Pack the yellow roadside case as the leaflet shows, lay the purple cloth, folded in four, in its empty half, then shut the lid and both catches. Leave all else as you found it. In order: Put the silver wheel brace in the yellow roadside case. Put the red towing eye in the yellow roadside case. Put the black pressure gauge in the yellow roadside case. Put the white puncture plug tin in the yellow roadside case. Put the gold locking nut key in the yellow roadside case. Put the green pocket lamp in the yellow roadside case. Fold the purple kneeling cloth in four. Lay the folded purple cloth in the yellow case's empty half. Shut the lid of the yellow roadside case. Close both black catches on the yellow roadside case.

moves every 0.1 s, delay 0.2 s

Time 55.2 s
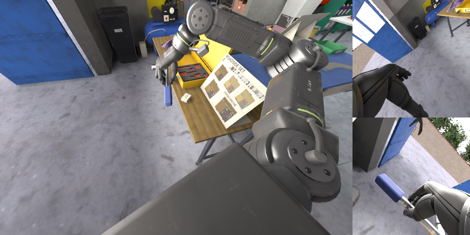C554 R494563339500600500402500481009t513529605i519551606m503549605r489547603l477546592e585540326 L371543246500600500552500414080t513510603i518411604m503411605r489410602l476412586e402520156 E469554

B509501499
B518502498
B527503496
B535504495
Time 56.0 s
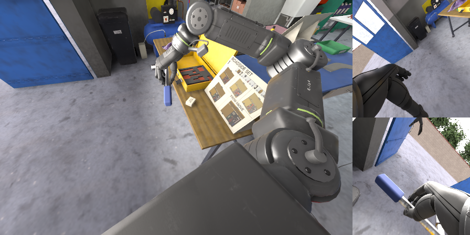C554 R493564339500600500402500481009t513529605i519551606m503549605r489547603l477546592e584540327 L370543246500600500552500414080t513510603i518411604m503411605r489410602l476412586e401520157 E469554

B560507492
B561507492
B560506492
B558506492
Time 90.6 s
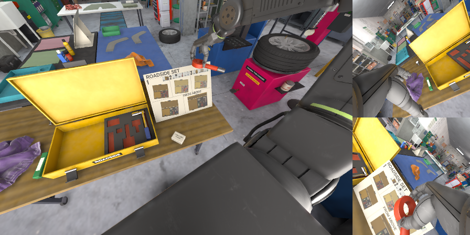C554 R526564376500600500435500576047t515506605i519565605m505566605r491536547l482535543e587496305 L370543246500600500552500414080t513510603i518411604m503411605r489410602l476412586e406521155 E469554

B531561451
B530559452
B528556454
B526554457
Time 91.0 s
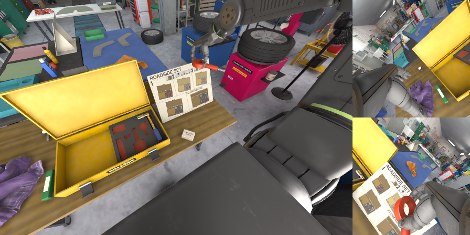C554 R526564376500600500435500576047t513506605i519565605m505566605r491536547l482535543e587496305 L370543246500600500552500414080t513510603i518411604m503411605r489410602l476412586e405521155 E469554

B525551459
B524547462
B522544465
B519540468
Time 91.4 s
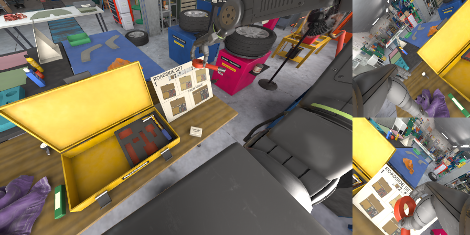C554 R526563375500600500435500576047t513506605i519565605m505566605r491536547l482535543e587496304 L370543246500600500552500414080t513510603i518411604m503411605r489410602l476412586e404521156 E469554

B517536471
Rt501545485i499476493 B515531474
B513527478
B511523482
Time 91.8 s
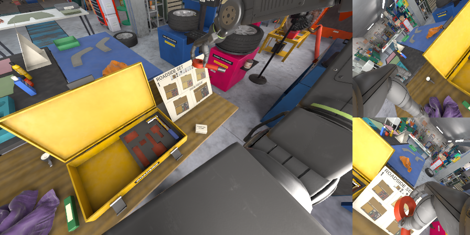C554 R526563375500600500435500576047t513506605i519565605m505566605r491536547l482535543e586496303 L370544246500600500552500414080t513510603i518411604m503411605r489410602l476412586e403521156 E469554

B509519486
Rt507545486 B506514489
B504508493
hold
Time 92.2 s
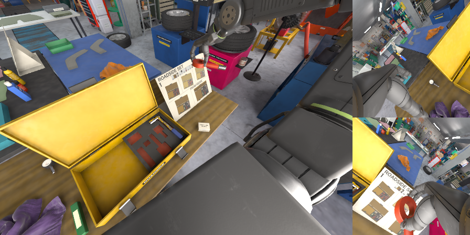C554 R526564375500600500435500576046t508507604i522564605m505566605r491536547l482535543e586496303 L370543246500600500552500414080t513510603i518411604m503411605r489410602l476412586e402521156 E469554

hold
hold
Rt508545486
hold
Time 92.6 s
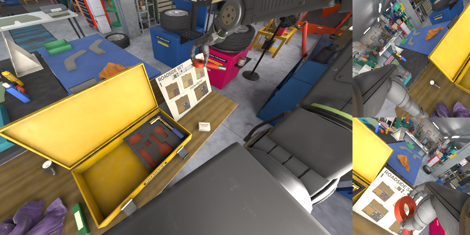C554 R526564375500600499435500576046t510507605i522564605m505566605r491536547l482535543e585496302 L370543246500600500552500414080t513510603i518411604m503411605r489410602l476412586e400521156 E469554

hold
hold
hold
hold
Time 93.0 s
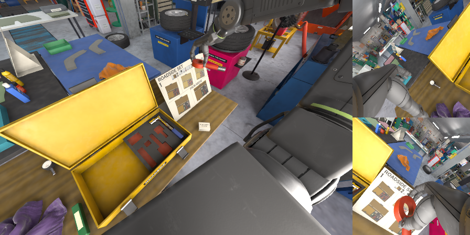C554 R526564375500600499435500576046t512506605i522564605m505566604r491536547l482535543e585496303 L370543246500600500552500414080t513510603i518411604m503411605r489410602l476412586e401521156 E469554

Re504505502
Re513516505
Re521528508
Re526538511
